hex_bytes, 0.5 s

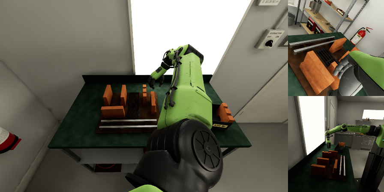R 88 506 608, 0 100 -2, -92 0 -39, 38, tips 15 20 124, 21 73 126, 4 74 126, -13 74 122. Base. Head -60 45. Camera 662, 0 70 71, 100 0 0

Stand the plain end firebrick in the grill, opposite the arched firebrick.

67DA937167DE8E0AC8987800800800800800800800800800800800800800800800800800
